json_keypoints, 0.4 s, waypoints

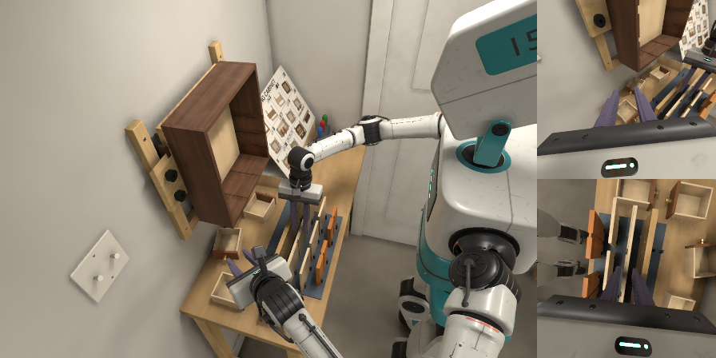R 487 3 124, -1 21 -98, 100 3 0, 26. L 552 271 307, 68 -51 -53, -60 -80 0, 35. Base. Camera 239 642 1040, 33 -63 -70, -93 -36 -11
{"right": {"points": [488.1, -21.7, 241.0, 464.4, 2.6, 123.6, 510.3, 3.9, 123.6]}, "left": {"points": [470.3, 331.2, 370.8, 535.6, 248.5, 307.2, 568.4, 292.5, 307.3]}, "base": [0.0, 0.0, 0.000]}

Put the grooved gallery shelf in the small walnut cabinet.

{"right": {"points": [487.7, -20.7, 199.1, 464.6, 3.6, 81.6, 510.4, 4.9, 81.8]}, "left": {"points": [470.4, 331.3, 370.8, 535.6, 248.5, 307.1, 568.4, 292.6, 307.2]}, "base": [0.2, 0.0, 0.000]}
